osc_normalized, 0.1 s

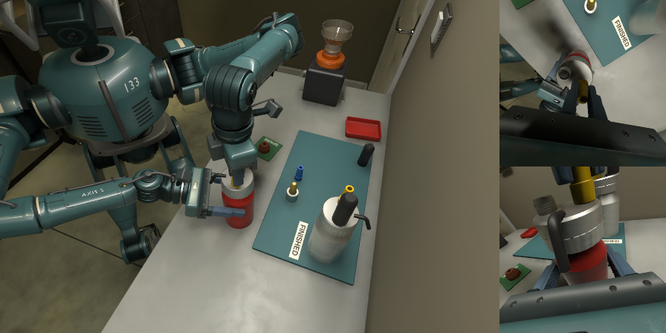R 447 200 939, 43 88 -23, 90 -44 0, 74. L 463 188 1050, 0 0 -100, 100 -10 0, 17. Base. Camera 791 58 1502, -57 28 -77, 44 90 0

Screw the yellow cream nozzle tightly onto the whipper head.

[0.000, 0.000, 0.000, 0.000, 0.000, 0.000, -0.15, 0.000, 0.000, 0.000, 0.002, -0.003, -0.351, 0.87, 0.000, 0.000, 0.000]
